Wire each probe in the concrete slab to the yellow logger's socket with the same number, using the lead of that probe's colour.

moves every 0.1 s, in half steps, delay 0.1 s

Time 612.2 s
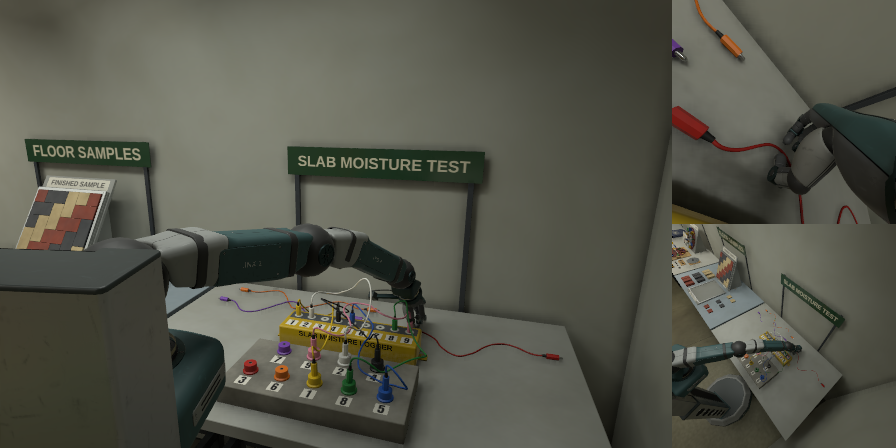C514 R558644528516598492544501590009t517530606i518565608m506543574e489557442

hold
Rt500505500i500496501
R500506497
R500506497i500496501
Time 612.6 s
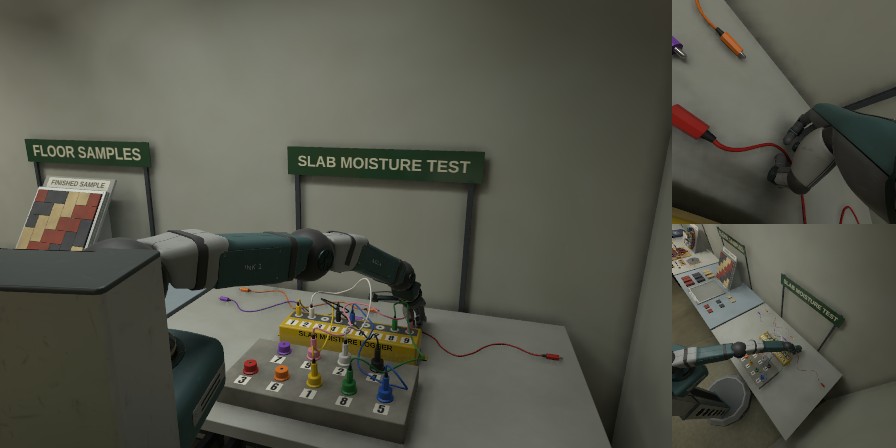C514 R558644528516598492544500590008t517530606i518564607m506543574e489558442

Ri500496501
Rt500501500i500496501
Rt500501500i500495500
Rt500502500i500495500
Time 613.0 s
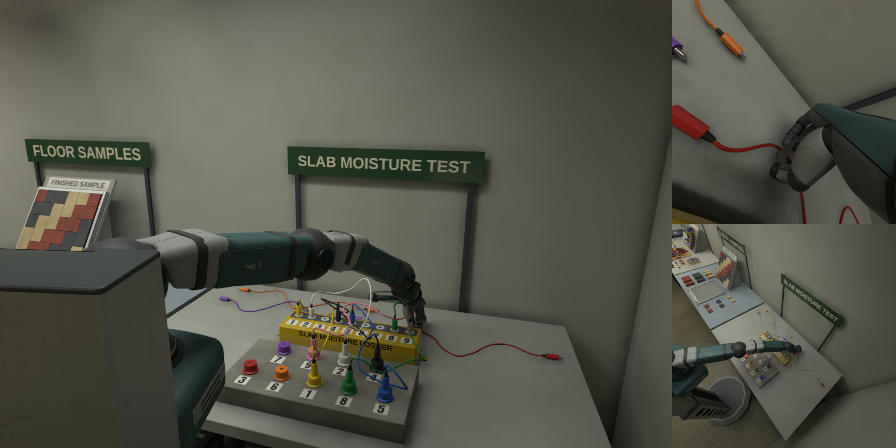C514 R558644528516598492544500590001t517535606i518558608m506543574e489558442

Rt500503500i500495500
Rt500503500i500496501
Rt500503500i500496501
Ri500496500
